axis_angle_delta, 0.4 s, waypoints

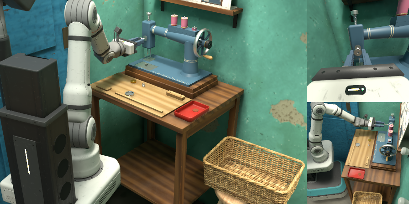R 670 41 169, 96 -29 0, -29 -96 -1, 24. Base. Camera -974 -716 793, 82 34 -46, 39 -92 1

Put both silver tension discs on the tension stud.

position: 0.4 -0.1 0.0; gripper: 1.8
base: 0.0 0.0 0.0
